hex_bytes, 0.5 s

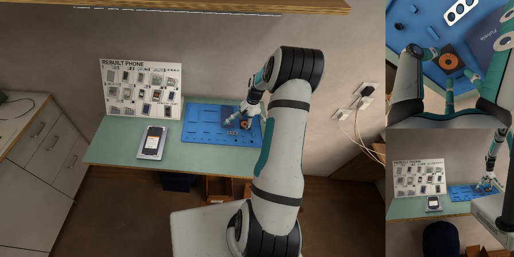R 283 782 645, 0 100 0, 9 0 100, 70, tips 0 -43 147, 113 -37 129, 25 35 147, -25 35 147, -112 -36 130. Base. Camera 817, 0 80 61, 100 0 0

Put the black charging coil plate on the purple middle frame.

7F880B8908008008008EB800800800800800800800800800800800800800800800800800800
